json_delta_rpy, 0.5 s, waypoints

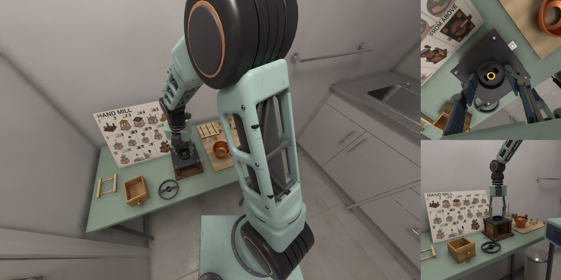R 392 264 124, 1 0 -100, -11 -99 0, 61. Base. Camera -2 136 690, 64 0 -77, 0 -100 0

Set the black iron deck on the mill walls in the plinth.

{"arm": {"position": {"x": -0.6, "y": 0.4, "z": -5.8}, "rotation": {"roll": 0.0, "pitch": 0.0, "yaw": 0.1}, "grip": 0.53}, "base": {"forward": -0.1, "left": 0.1, "turn_left": 0.0}}
